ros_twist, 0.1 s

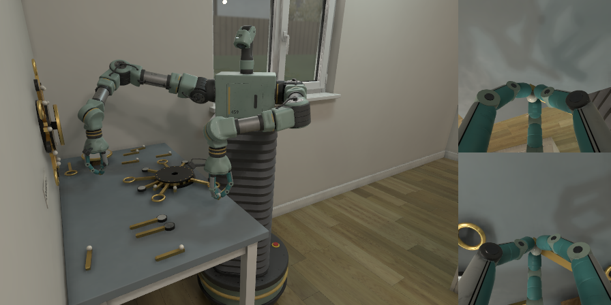R 374 -586 904, 0 0 -100, -36 -93 0, 8, tips 0 -9 146, 10 5 146, -13 8 146. L 502 -59 905, 0 0 -100, -70 -71 0, 8, tips 0 8 146, 11 -7 146, -13 -7 146. Base. Camera 1403 98 1404, -93 -12 -35, -13 99 1

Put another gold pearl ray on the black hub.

right_twist: {linear: {x: 0.009, y: 0.128, z: -0.002}, angular: {x: -0.03, y: -0.01, z: -1.67}}
right_gripper: {position: 0.000}
right_thumb: {thumb_x: 0.000, thumb_y: 0.000, thumb_z: 0.000}
right_index: {index_x: 0.000, index_y: 0.000, index_z: 0.000}
right_middle: {middle_x: 0.000, middle_y: 0.000, middle_z: 0.000}
left_twist: {linear: {x: -0.182, y: -0.049, z: -0.001}, angular: {x: -0.03, y: 0.01, z: 1.65}}
left_gripper: {position: 0.000}
left_thumb: {thumb_x: 0.000, thumb_y: 0.000, thumb_z: 0.000}
left_index: {index_x: 0.000, index_y: 0.000, index_z: 0.000}
left_middle: {middle_x: 0.000, middle_y: 0.000, middle_z: 0.000}
cmd_vel: {linear: {x: 0.000, y: 0.000}, angular: {z: 0.00}}
